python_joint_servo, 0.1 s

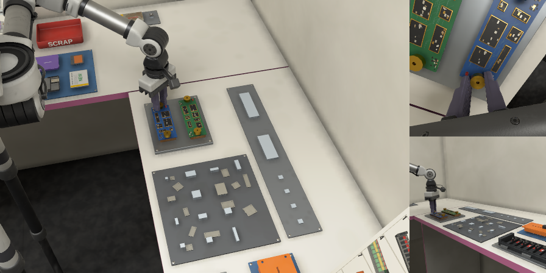R joints -86 104 108 123 87 67 23, 592 195 34, 0 0 -100, -83 -56 0, 20. Torso joints 663. Base. Camera 389 -861 1018, 21 65 -73, 95 -31 0
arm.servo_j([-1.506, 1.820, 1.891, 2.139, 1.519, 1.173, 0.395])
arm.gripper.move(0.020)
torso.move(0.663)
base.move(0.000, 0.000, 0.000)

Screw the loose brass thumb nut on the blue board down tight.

arm.servo_j([-1.508, 1.815, 1.884, 2.139, 1.523, 1.183, 0.864])
arm.gripper.move(0.000)
